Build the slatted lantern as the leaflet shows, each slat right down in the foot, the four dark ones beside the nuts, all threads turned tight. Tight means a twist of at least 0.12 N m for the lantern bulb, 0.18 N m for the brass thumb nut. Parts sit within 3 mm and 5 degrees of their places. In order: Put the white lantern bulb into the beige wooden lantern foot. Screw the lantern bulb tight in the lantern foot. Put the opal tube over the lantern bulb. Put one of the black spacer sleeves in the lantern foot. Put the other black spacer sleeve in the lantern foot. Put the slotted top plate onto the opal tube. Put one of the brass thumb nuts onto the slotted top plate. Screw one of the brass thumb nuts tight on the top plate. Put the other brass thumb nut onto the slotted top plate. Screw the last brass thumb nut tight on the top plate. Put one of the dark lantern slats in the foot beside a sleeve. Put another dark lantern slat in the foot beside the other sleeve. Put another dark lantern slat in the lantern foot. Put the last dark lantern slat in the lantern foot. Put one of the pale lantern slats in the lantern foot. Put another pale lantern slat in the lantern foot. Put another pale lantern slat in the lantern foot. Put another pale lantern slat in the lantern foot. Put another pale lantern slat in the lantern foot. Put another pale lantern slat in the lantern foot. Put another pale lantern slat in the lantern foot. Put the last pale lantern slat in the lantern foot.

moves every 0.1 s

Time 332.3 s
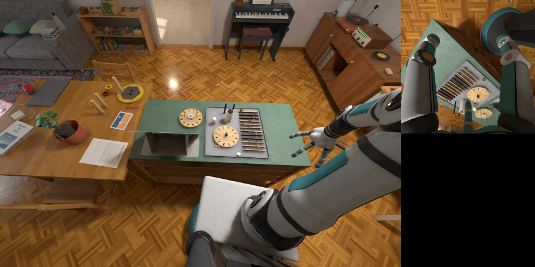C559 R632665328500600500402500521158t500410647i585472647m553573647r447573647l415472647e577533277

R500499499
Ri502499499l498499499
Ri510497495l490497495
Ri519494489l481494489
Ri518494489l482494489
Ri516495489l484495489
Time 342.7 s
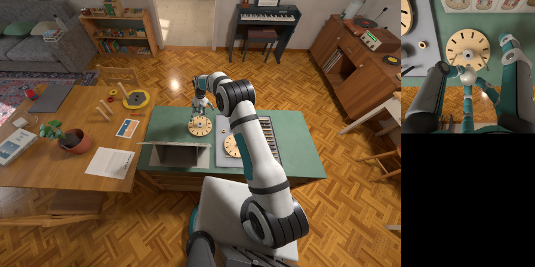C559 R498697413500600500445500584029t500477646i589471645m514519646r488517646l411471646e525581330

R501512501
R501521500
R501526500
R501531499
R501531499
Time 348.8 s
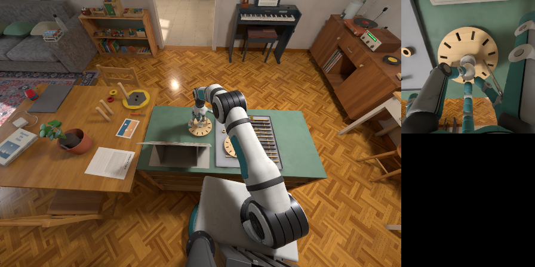C559 R498718414500600500450500586024t500480646i613463629m512517646r489516646l388463629e524596334

R501506499500511500500t500501500i500500499m499498500r500499500l499500500
R501502499500529501500t500503499i499500500m498498499r502497499l501500501
R501501499500543501500t500504499i498501502m498498499r501497499l504501504
R501502499500550500500t500505498i498501501
R500502499500553500500i499500501
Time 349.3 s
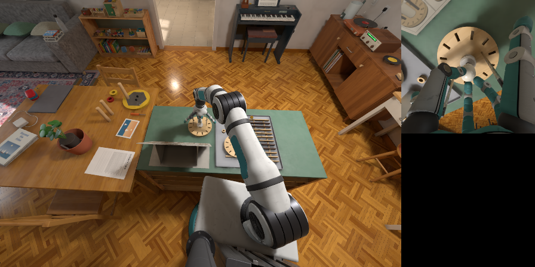C559 R498719414500600500513500599021t500481646i608465634m511515646r490514646l391464633e524597335

R500501499500554500500i499500501r501497499l502501501
R500500499500543500500l502501502
R500493499500505500500
R501486499501468501500i499500500l504501503
R501487499501451501500m499498499r502498499l501501501
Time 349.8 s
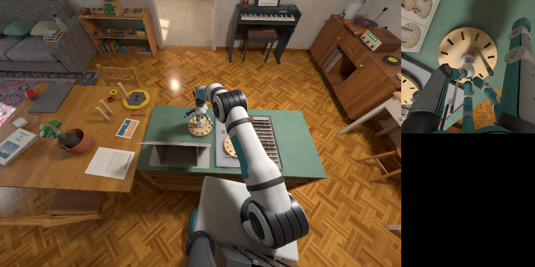C559 R498716414499600501525500597016t500485644i606465635m510514645r491512645l395466636e524595334

R501493498500447500500t500496502i506499495m501501501r498503501l494498495
R501502498500447499500i507498494
R501505499500464500500l494498494
R501503499500485500500l497499497
Ri502499498
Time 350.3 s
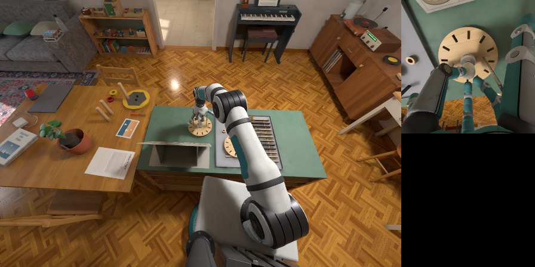C559 R498717414500600500463500593022t500481646i611464631m511515646r489515646l388464630e524595334

hold
R501499498500497500500
R501504498500485500500i501500499
R500509498500478500500
R500507499500502500500
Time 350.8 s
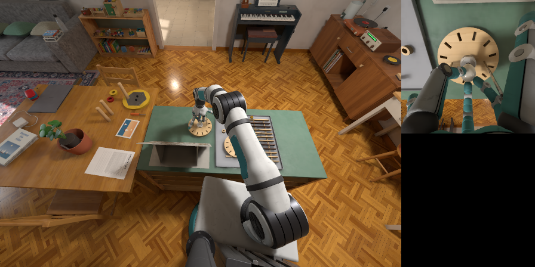C559 R498719414500600500447500585022t500480646i613463629m511515646r488515646l387463629e524597334

R501502499500533500500
R501501498500550500500t500501500m500501501
R501501498500554500500r500500501
R501501498500554500500t500502500
R501500499500554500500
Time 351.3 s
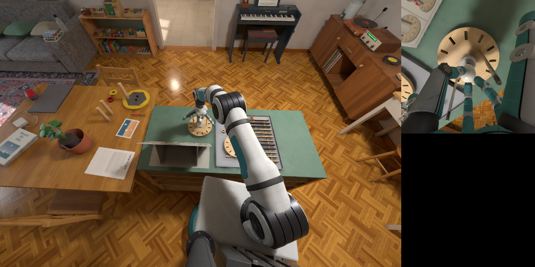C559 R498719414500600500534500594025t500480647i613463629m512516647r488517647l387463629e524597335

R501498499500541500500m498499500r501498500
R501491499501501500500t500503499r501498499
R501484499501465500500
R500486499500450500500
R501495498500448500500t500499500
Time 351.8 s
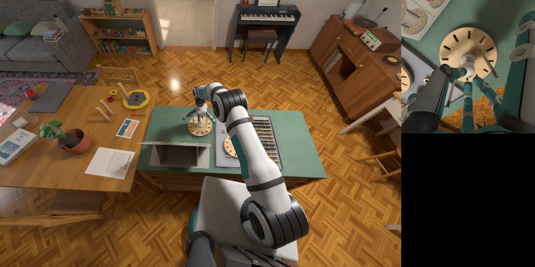C559 R498715414500600500504500600021t500482647i613463629m511515647r489515647l387463629e524594334

R501504499500447500500t500499500
R501511499500447500500m501500500
R500513498500468500500
R501507498500509500500
R501502498500540500500r500501500
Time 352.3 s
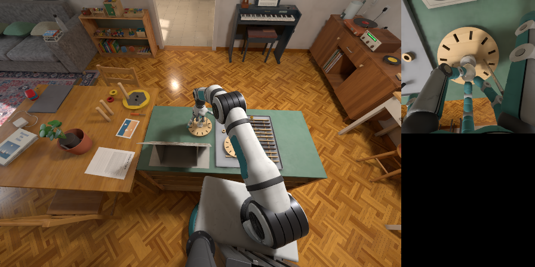C559 R498719414500600500465500594022t500481647i613463629m512516647r489515646l387463629e524597335

R501502498500552500500
R501502498500554500500m499500499
R500501499500554500500
R500501499500553500500m498499499
R501496499500526500500
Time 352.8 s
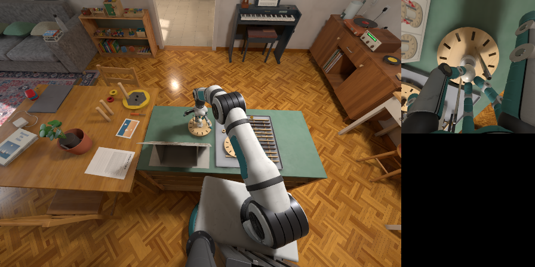C559 R498719414500600500554500584024t500480647i613463629m512516647r489516647l387463629e523597335

R501488498500485500500r500499500
R501484498500458500500t500502499
R501489499501448501500
R501498498500447500500
R501507499500447500500
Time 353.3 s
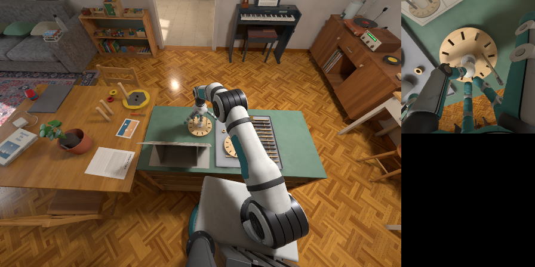C559 R498716414500600500476500597022t500481646i613463629m511515646r489516647l387463629e524594334

R500513499500450500500
R501512499500483500500
R501504499500525500500m501500500
R501502498500548500500m501501501
R501502498500553500500t500500501
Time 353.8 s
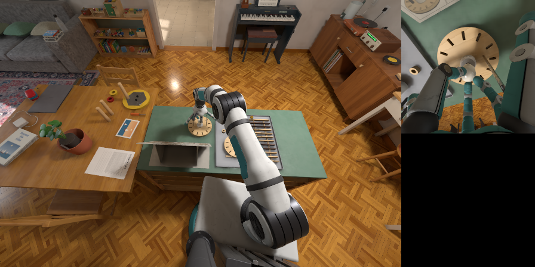C559 R498719414500600500491500600022t500481646i613463629m512515646r489516647l387463629e523597335

R501502498500554500500
R501501499500554500500
R501500499500547500500
R501493498500510500500t500502499m498501500r500499500
R501485498500471500500
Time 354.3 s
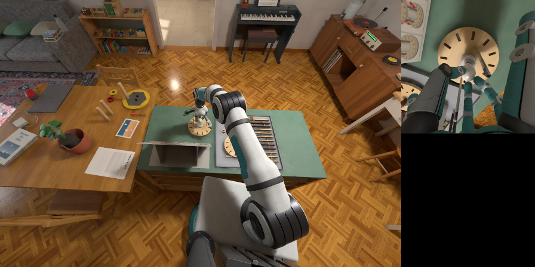C559 R498718414500600500544500590023t500480647i613463629m511516647r489516647l387463629e524596334

R500485499501452500500m499500500
R500492499501448500500m500499500
R501502498500447500500
R501510499500447500500
R501514499500461500500
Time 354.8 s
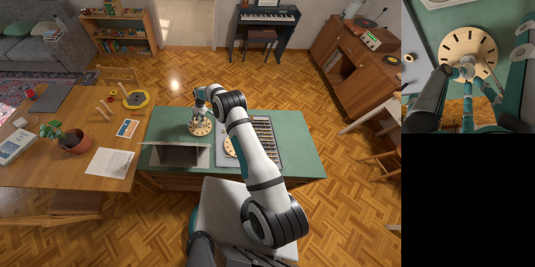C559 R498718414500600500452500588022t500481647i613463629m511516647r489515647l387463629e524595334

R501509498500500500500
R501502499500536500500
R501502499500551500500
R501501498500554500500m499499499
R501501498500554500500
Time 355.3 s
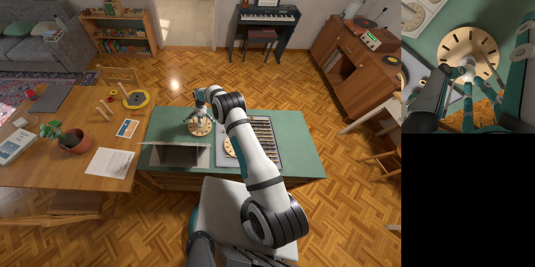C559 R498719414500600500519500598024t500480647i613463629m512516647r489516647l387463629e523597335

R501501499500554501500t500502499
R501497499500534501500
R501489498500493500500r500499499
R500484498500461500500t500503498m498499499
R500488499501449500500t500501500m499500500
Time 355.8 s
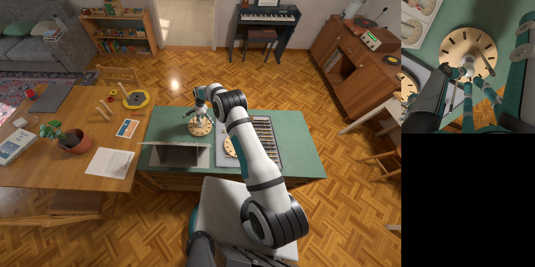C559 R498715414500600500520500598021t500482646i613463629m511515646r489515646l387463629e524594334

R501496498500447500500
R501505499500447500500t500499501
R501513500500448500500m501500500
R501513499500475500500r500501501
R501505498500517500500
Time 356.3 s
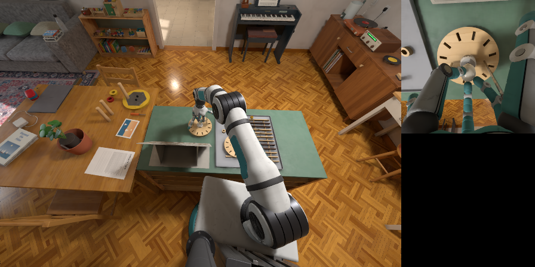C559 R498719414500600500452500588023t500480647i613463629m511515646r489515646l387463629e524597335

R501502498500545500500
R501502499500553500500
R501501499500554500500t500501499m498500500
R501500498500554500500t500502499r500499499
R501500498501551500500r501498499
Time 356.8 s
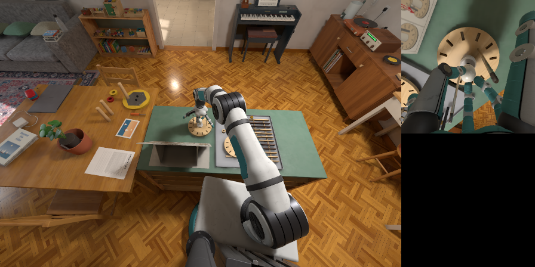C559 R498720414500600500544500590025t500480647i613463629m512516647r488516647l387463629e524597335

R501494499501519500500
R500486499500477500500t500503499m498499500
R501484499500454500500
R501491498500448500500t500501500
R501501498500448500500t500499500m501500500r499500500
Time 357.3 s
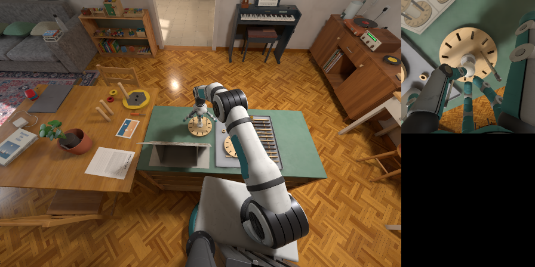C559 R498716414500600500492500600020t500482646i613463629m510515647r489515646l387463629e524594334

R500510499500452500500
R500514499500462500500
R501509498500480500500r500501500
hold
hold
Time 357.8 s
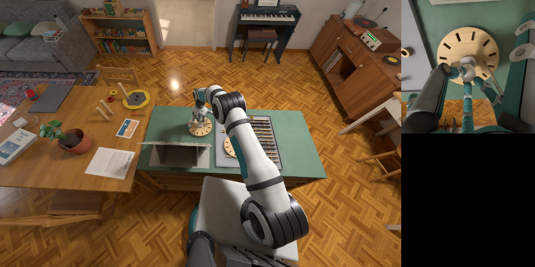C559 R498720414500600500449500586024t500480646i613463629m512516647r488516646l387463629e524597335

R501501499500518500500
R501501499500537500500m499499499r501500500
R501501498500548500500t500501500
R501500498500553500500t500502500m498499499
R501500499500554500500r501499500
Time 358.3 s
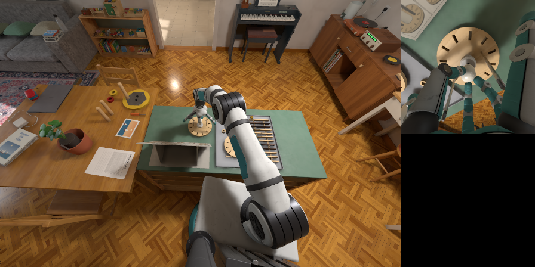C559 R498720414500600500521500598024t500480647i613463629m512516647r489516647l387463629e524597335

R501500499500554500500
R501496498500530500500t500503499r501498500
R501488498501489500500m497499499
R501484499501459500500t500503499
R500488499500449500500t500501500m499499500
